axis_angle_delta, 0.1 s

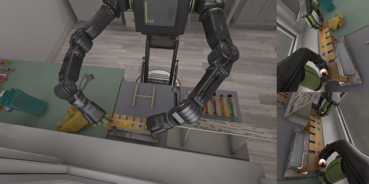R 633 -195 215, 0 0 -100, 42 91 0, 33, tips 15 23 124, 24 70 126, 7 72 125, -10 40 66, -21 39 59. L 631 55 214, 0 0 -100, -28 96 0, 17, tips 15 -29 124, 23 -59 125, 6 -63 126, -10 -43 56, -22 -42 51. Base. Camera 819 71 871, -46 -17 -87, -20 98 -8

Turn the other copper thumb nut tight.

right position: 0.0 0.0 0.0; gripper: 3.3; thumb: 0.0 0.0 0.0; index: 0.0 0.0 0.0; middle: 0.0 -0.1 0.0; ring: 0.0 0.0 0.0; little: 0.0 0.0 0.0
left position: 0.2 0.1 0.1; rotation: 0.03 -0.03 -1.00 9.4; gripper: 0.2; thumb: -0.6 -2.6 -1.1; index: -0.2 1.2 -0.5; middle: -0.1 1.4 -0.6; ring: 0.0 0.0 0.0; little: 0.1 0.1 0.0
